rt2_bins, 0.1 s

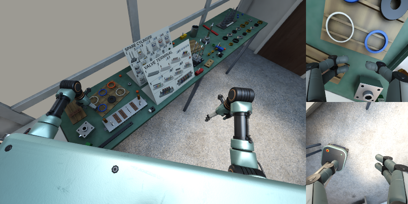R 458 -300 123, 0 0 -100, 35 -94 0, 88, tips 0 -53 146, 12 52 147, -12 52 147. L 425 487 54, 0 1 -100, -20 -98 -1, 35, tips 0 26 129, 12 -25 131, -12 -25 131. Base. Camera 120 13 788, 50 8 -86, 17 -99 0

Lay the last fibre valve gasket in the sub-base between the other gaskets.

0 128 128 128 128 128 128 77 128 128 128 128 128 128 128 128 128 122 148 128 127 129 108 185 128 128 128 128 128 128 128 128 128 128 128 128
